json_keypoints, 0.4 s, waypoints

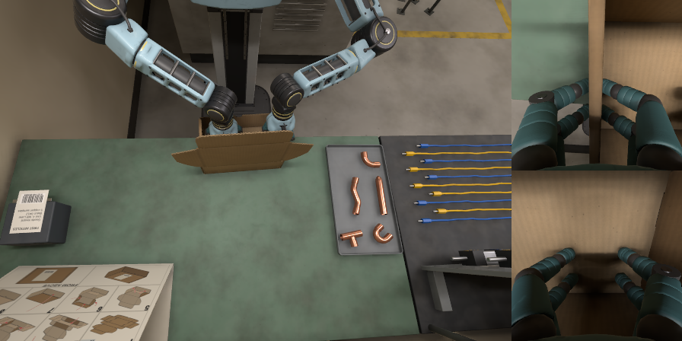R 471 -46 18, 0 0 -100, 6 -100 0, 50, tips 19 -33 132, 19 33 132, -19 32 131, -19 -33 131. L 472 126 29, 16 1 -99, 6 -100 0, 2, tips 19 8 126, 19 -11 127, -19 -11 127, -19 8 126. Base. Camera 829 -11 795, -31 8 -95, 5 100 6
{"right": {"points": [470.6, -46.1, 138.0, 468.5, -11.2, 18.0, 472.8, -81.1, 18.0], "thumb": [18.6, -33.3, 131.5], "index": [18.6, 33.0, 131.5], "middle": [-18.6, 32.4, 131.4], "ring": [-18.6, -33.1, 131.5]}, "left": {"points": [453.0, 124.7, 147.2, 472.7, 114.7, 28.7, 471.3, 137.1, 28.7], "thumb": [18.8, 8.0, 125.9], "index": [18.6, -10.6, 127.5], "middle": [-18.6, -10.9, 127.5], "ring": [-18.6, 7.7, 125.6]}, "base": [0.0, 0.0, 0.000]}

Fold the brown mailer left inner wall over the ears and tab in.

{"right": {"points": [459.4, -64.7, 237.6, 467.5, -26.8, 118.7, 458.1, -96.3, 116.6], "thumb": [18.6, -33.9, 130.8], "index": [18.6, 32.9, 130.8], "middle": [-18.6, 32.7, 130.7], "ring": [-18.6, -32.7, 130.8]}, "left": {"points": [454.3, 123.4, 145.6, 473.7, 114.2, 27.1, 472.5, 134.1, 27.0], "thumb": [18.8, -12.0, 114.5], "index": [18.6, 24.3, 101.1], "middle": [-18.6, 24.0, 102.4], "ring": [-18.6, -23.4, 103.4]}, "base": [0.0, -0.2, 0.000]}
